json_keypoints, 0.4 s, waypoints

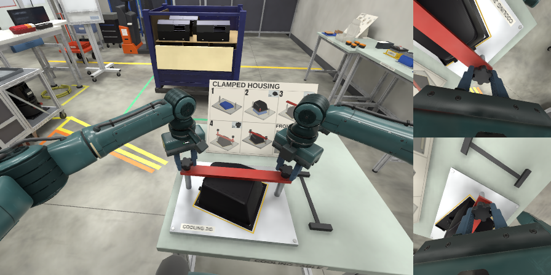R 437 -300 136, 0 0 -100, -89 -46 0, 37. L 511 -11 136, 0 -1 -100, -25 97 -1, 37. Base. Head -9 40. Camera 114 -13 565, 76 -12 -64, -15 -99 0
{"right": {"points": [436.8, -299.7, 256.1, 462.0, -287.0, 136.0, 411.6, -313.2, 136.2]}, "left": {"points": [511.0, -10.2, 255.8, 503.9, 16.5, 135.6, 518.3, -38.5, 136.0]}, "base": [0.0, 0.0, 0.000], "head": [-0.151, 0.690]}

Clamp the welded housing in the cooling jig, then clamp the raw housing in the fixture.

{"right": {"points": [435.2, -300.1, 256.0, 456.6, -310.6, 136.2, 416.1, -289.1, 135.8]}, "left": {"points": [508.3, -11.2, 254.8, 524.0, 5.6, 134.8, 493.7, -28.8, 134.8]}, "base": [0.1, 0.0, 0.000]}
